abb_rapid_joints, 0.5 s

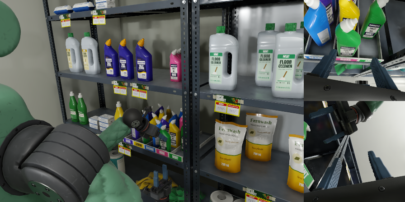R joints 22 25 -50 79 33 103 38, 683 -169 -1, 0 1 100, -97 25 0, 55. L joints 37 6 -43 110 11 -89 28, 784 -126 118, 67 -29 -69, -40 -92 0, 69. Torso joints 694. Base. Camera -236 -583 642, 86 41 -29, 41 -91 -6
T_ROB_R: MoveAbsJ [22.3,24.9,-49.6,78.5,33.1,102.5,37.8], vmax, fine, tool0;
T_ROB_R: g_MoveTo 54.8;
T_ROB_L: MoveAbsJ [36.6,6.2,-42.8,110.3,11.4,-88.6,27.5], vmax, fine, tool0;
T_ROB_L: g_MoveTo 68.7;
Set_torso [694.0];
Set_base [0.0,0.0,0.0];

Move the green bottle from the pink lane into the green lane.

T_ROB_L: MoveAbsJ [35.5,8.1,-41.8,111.3,13.1,-88.6,26.3], vmax, fine, tool0;
Set_base [-0.1,0.0,0.0];
